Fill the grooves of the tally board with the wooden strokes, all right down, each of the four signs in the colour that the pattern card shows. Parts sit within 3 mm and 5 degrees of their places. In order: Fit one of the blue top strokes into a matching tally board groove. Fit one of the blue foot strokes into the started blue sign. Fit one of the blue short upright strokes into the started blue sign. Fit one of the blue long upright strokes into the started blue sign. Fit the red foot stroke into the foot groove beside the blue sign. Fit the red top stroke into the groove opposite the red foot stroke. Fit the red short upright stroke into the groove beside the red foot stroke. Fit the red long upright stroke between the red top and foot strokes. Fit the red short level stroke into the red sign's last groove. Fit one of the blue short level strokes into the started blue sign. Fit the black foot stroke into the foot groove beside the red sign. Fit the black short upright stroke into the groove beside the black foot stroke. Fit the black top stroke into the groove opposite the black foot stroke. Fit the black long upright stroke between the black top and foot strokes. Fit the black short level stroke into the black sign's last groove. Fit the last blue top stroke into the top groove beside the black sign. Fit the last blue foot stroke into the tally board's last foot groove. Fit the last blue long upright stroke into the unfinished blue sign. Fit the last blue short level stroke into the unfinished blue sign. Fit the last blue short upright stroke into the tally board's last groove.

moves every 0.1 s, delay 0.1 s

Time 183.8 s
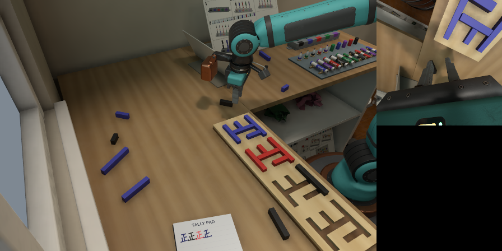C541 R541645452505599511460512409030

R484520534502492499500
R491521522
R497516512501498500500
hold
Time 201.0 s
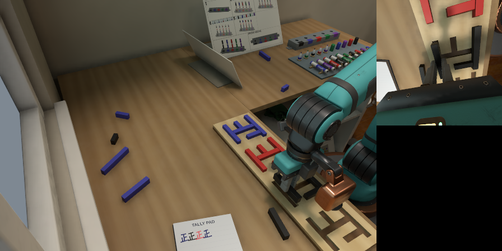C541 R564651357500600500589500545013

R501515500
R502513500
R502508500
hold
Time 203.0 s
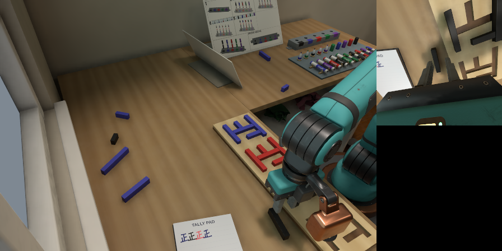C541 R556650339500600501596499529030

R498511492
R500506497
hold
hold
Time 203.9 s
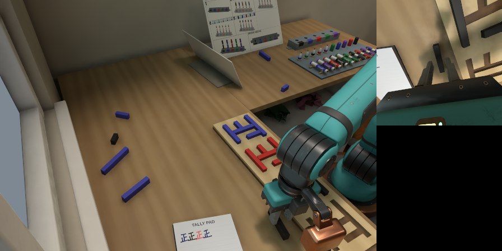C541 R555656337500600500596500527030

R502508500
hold
hold
hold
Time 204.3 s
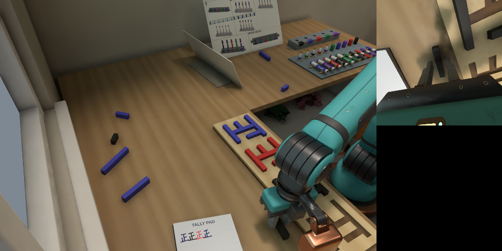C541 R555659337500600500596500527030

R501498500500501501470
hold
hold
R501499500500500500500
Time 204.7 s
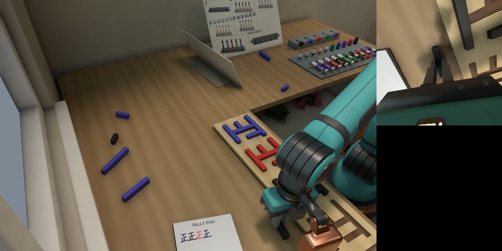C541 R555659337500600500596500526013

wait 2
R501488501
R502476501500501500500
R504465504500506500500
R507462508500511500500
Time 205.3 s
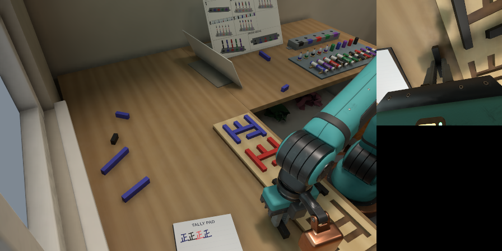C541 R555655337500600500597500526013

R509471512500517500500
R511482514500521500500
R512492515501523500500
R513497515501524500500
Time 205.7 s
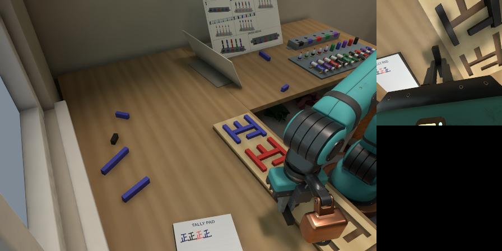C541 R558646341500600500600500506013

R513498516500524500500
R513497516500524500500
R513498517500524500500
R512498516500524500500
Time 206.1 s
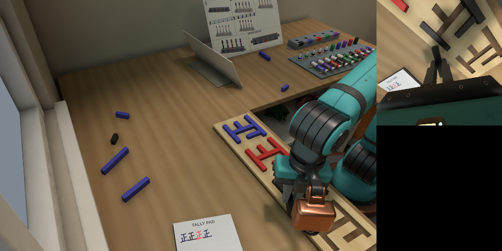C541 R562646345500600500598500482013

R512498516500524501500
R513499516500524500500
R513499516501524500500
R513499516500524500500
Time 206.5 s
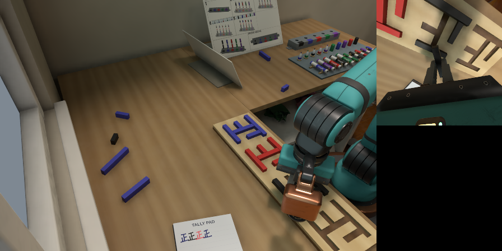C541 R565646351500600500589500455013

R513500516500524500500
R513500516500524500500
R513500516500524501500
R512501516501524500500
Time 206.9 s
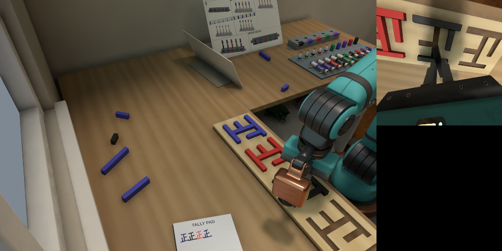C541 R569646356500600500573500432013

R512502515501522500500
R510504513500519500500
R508507510500515500500
R506509507500510500500
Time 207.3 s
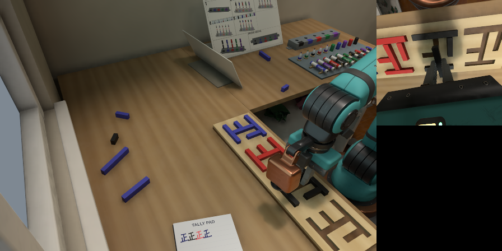C541 R573647361500600500553500415013

R504507504500506501500
hold
hold
R502499500500500500500
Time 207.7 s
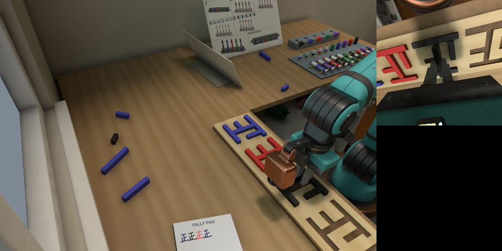C541 R574650363500600500545500411013

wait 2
R501500500
R501503500
R501509500
R501513500
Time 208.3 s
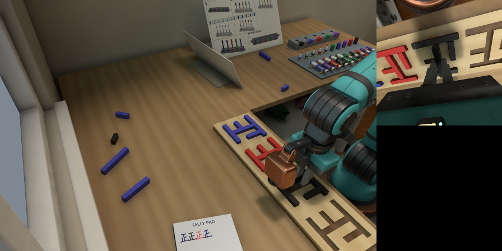C541 R575650363500600500545500411013

R501515500
R501513500
R501509500
hold
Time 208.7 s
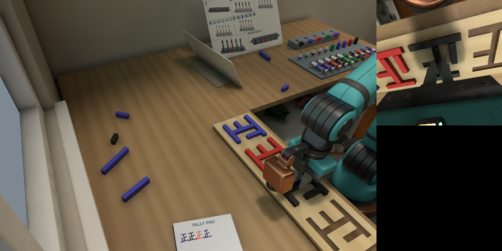C541 R574655363500600500545500411013

hold
hold
R501499500500500500517
hold
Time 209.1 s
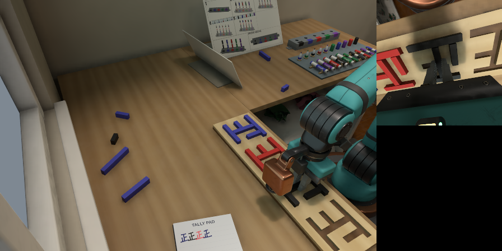C541 R574656362500600500545500411013

hold
hold
R502497500
R501488500
R498478501500502500500
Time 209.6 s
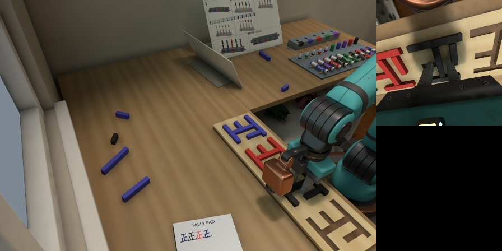C541 R574656362500600500545500411030

R487469505500507500500
R474467510500513500500
R461474514500518500500
R453483517500521500500
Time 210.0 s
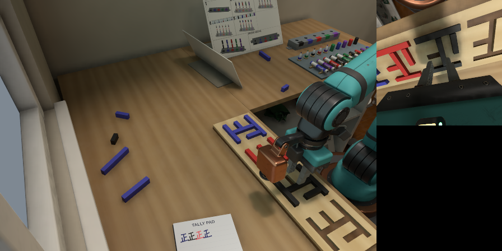C541 R567646365500600500534500406030

R449491518501523500500
R448494519501524500500
R449495519501524501500
R448495519500524501500
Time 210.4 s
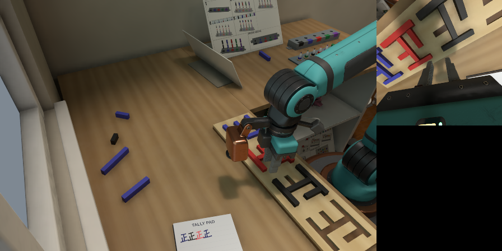C541 R552644371501600500511500401030

R448495519500524501500
R448496519500524501500
R448496519501524501500
R448496519501524501500
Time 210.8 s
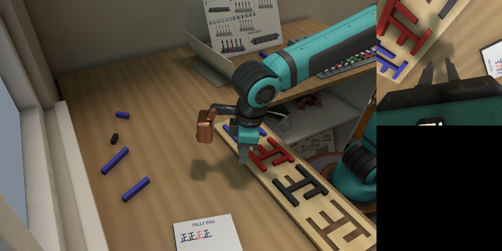C541 R535642378500600499483499401030

R448497519501524500500
R448498519500524500500
R448498519500524500500
R448498519500524501500
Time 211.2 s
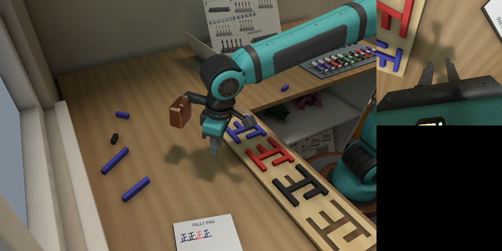C541 R517642384501600500456500410030

R448498519501524501500
R448499519501524501500
R448499519501524500500
R448500519500524500500
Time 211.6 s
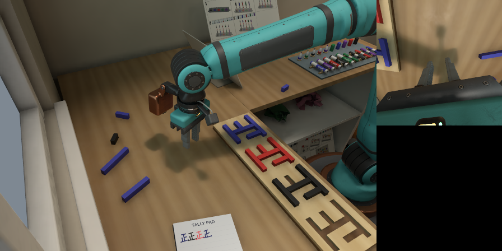C541 R499642391500600500433500426030

R448500518500524501500
R448501519500524501500
R449501518500524501500
R449502519500524500500
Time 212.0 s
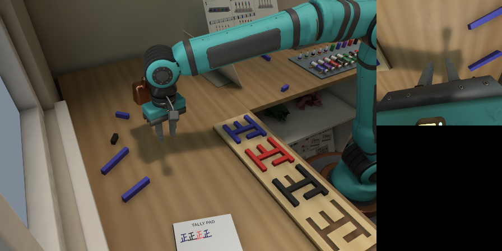C541 R480642399500600500413500451030

R448502519500524500500
R448502519501524500500
R448503519501524500500
R448503518500524501500
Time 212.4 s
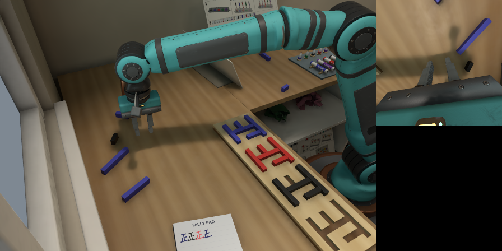C541 R462643405501600500403501477030

R449504518500524501500
R450505519500523501500
R456512517500520500500
R464518513500517500500
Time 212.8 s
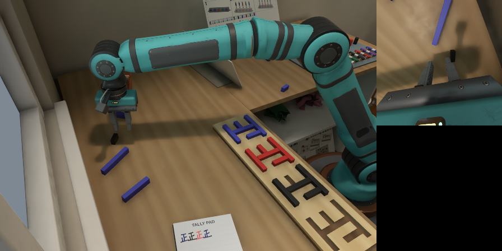C541 R445646412500600500400500503030

R477522509500511500500
R488519505500506501500
R496512502
hold
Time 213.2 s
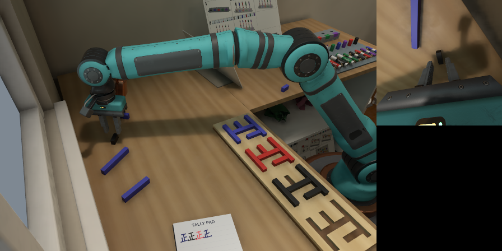C541 R439653414500600500401500514030

hold
hold
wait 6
R502505500
R502512500500501500500
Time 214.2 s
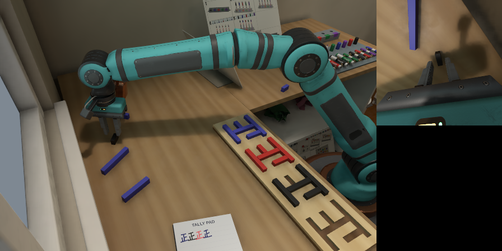C541 R439653414500600500401500514030

R502516500
R501514500
hold
hold
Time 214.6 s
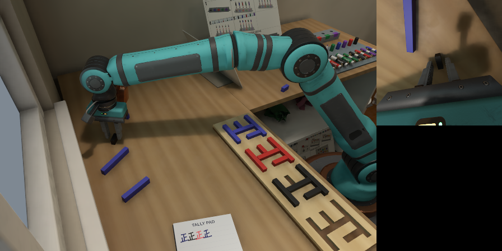C541 R439659414500600500401500514030

hold
hold
R501498500500500500470
hold
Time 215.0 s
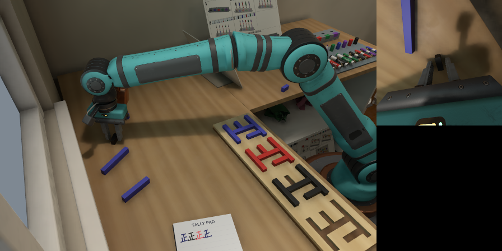C541 R439659414500600500401500514028

hold
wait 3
R502487500
R504475499
R515461496500498500500
